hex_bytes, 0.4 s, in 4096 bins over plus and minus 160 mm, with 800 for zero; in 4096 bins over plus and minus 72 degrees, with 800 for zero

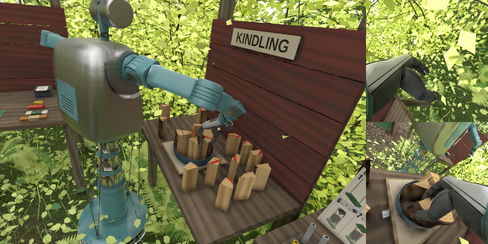R 166 540 858, -1 100 1, -89 -1 46, 38, tips 15 17 124, 22 66 125, 2 75 126. L -513 452 1531, 0 100 0, -20 0 -98, 62, tips 15 -8 124, 21 -85 126, 4 -85 126. Base. Camera 1487, 4 46 89, 100 -8 0

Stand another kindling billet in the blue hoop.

7FB8076BE80080080077A7FF7CF8017F689680080A83E7FB8008008008008008005B4800800800800800800800800800800800800
